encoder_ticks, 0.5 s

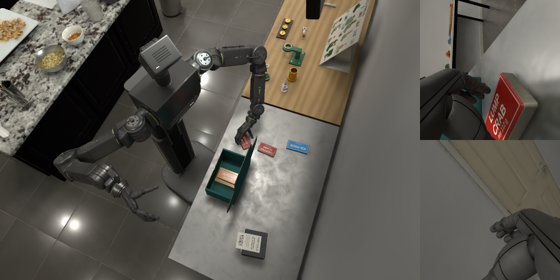R joints 100 117 -62 131 -85 46 -75, 388 -397 624, 71 68 -20, 66 -74 -15, 81, tips 13 -10 103, 18 89 104, 3 90 105, -11 90 102, -24 88 86. L joints 55 62 -115 97 -19 25 4, 338 201 27, 46 -35 -81, 56 83 -5, 81, tips 12 8 104, 18 -87 105, 4 -87 105, -11 -87 102, -24 -86 87. Torso joints 914. Base. Camera 730 -412 1549, -33 29 -90, 78 62 -9
3188,3382,1338,3533,1084,2575,1191,81,13,-10,103,18,89,104,3,90,105,-11,90,102,-24,88,86,2676,2752,735,3150,1831,2338,2096,81,12,8,104,18,-87,105,4,-87,105,-11,-87,102,-24,-86,87,914,0,0,2048

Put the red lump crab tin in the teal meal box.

3188,3382,1337,3533,1083,2574,1191,81,13,-10,103,18,89,104,3,90,105,-11,90,102,-24,88,86,2662,2737,740,3129,1835,2337,2088,77,13,3,105,18,-84,105,4,-84,105,-11,-84,102,-24,-84,88,914,0,0,2048
